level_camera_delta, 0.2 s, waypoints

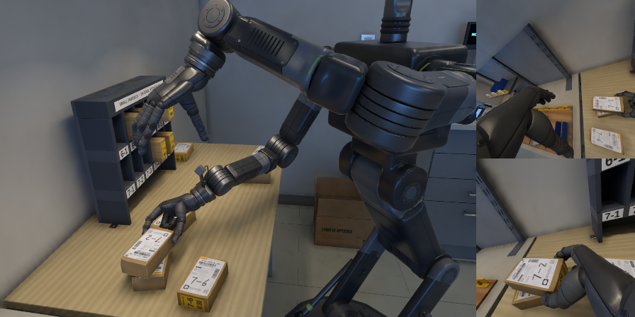R -222 537 733, -28 57 -77, -94 -1 33, 71, tips 15 6 124, 24 92 125, 6 93 125, -10 41 63, -21 39 57. L -127 209 583, 0 100 0, 94 0 33, 96, tips 15 12 123, 21 -106 124, 4 -106 125, -13 -107 122, -28 -104 102. Base. Camera 1412, -1 40 92, 100 3 0

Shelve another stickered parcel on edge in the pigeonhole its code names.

R501478506500500500485t501522498i499487500m500490499r500500495l500500497 L500500500t500500500 B500499500
